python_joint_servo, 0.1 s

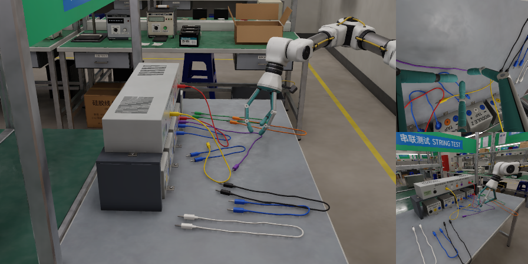R joints 119 70 -108 124 97 -62 -5, 589 -231 869, 24 35 -90, 48 76 43, 25, tips 0 -16 168, 17 11 199, -17 11 200. Torso joints 223. Base. Camera 736 1152 1460, 4 -92 -40, -100 -4 0
arm.servo_j([2.080, 1.222, -1.885, 2.169, 1.688, -1.075, -0.082])
arm.gripper.move(0.025)
arm.move_thumb(0.000, -0.016, 0.168)
arm.move_index(0.017, 0.011, 0.199)
arm.move_middle(-0.017, 0.011, 0.200)
torso.move(0.223)
base.move(0.000, 0.000, 0.000)

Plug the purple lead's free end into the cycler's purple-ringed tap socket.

arm.servo_j([2.059, 1.178, -1.866, 2.140, 1.637, -0.971, 0.038])
arm.move_index(0.018, 0.011, 0.199)
arm.move_middle(-0.017, 0.010, 0.200)
